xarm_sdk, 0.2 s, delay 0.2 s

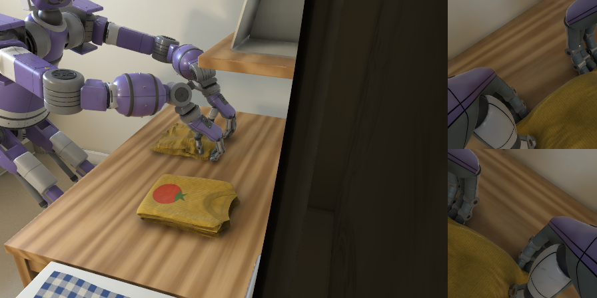R 668 -62 18, -13 11 -98, 98 16 -11, 22, tips 15 28 124, 21 64 125, 4 66 125, -13 66 121. L 663 64 19, -14 -12 -98, -99 10 12, 21, tips 15 -28 124, 21 -64 125, 4 -64 126, -13 -64 122. Base. Camera 995 -1010 592, -24 84 -49, 96 29 3
right.set_servo_cartesian([668.0, -61.8, 18.4, -173.5, -7.6, 98.4])
right.set_gripper_position(193)
right.move_thumb(15.3, 28.0, 124.2)
right.move_index(20.8, 63.9, 125.3)
right.move_middle(4.3, 65.7, 124.8)
right.move_ring(-12.5, 66.5, 121.3)
left.set_servo_cartesian([663.1, 63.6, 19.4, 172.8, -7.4, -94.7])
left.set_gripper_position(186)
left.move_thumb(14.6, -28.0, 124.4)
left.move_index(20.8, -64.1, 125.4)
left.move_middle(4.1, -63.9, 125.6)
left.move_ring(-12.8, -64.3, 122.0)
base.move(0.0, 0.0, 0.0)

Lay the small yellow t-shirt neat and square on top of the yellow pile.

right.set_servo_cartesian([664.2, -61.9, 18.0, -171.4, -7.5, 98.1])
right.set_gripper_position(90)
right.move_thumb(15.4, 33.8, 124.3)
right.move_index(20.8, 56.3, 125.6)
right.move_middle(4.4, 59.4, 124.9)
right.move_ring(-12.5, 59.3, 121.4)
left.set_servo_cartesian([658.1, 64.2, 17.6, 170.1, -7.3, -94.3])
left.set_gripper_position(0)
left.move_thumb(14.6, -36.4, 124.9)
left.move_index(20.9, -56.2, 125.7)
left.move_middle(4.1, -55.2, 125.9)
left.move_ring(-12.8, -55.2, 121.8)
base.move(0.1, 0.0, 0.0)
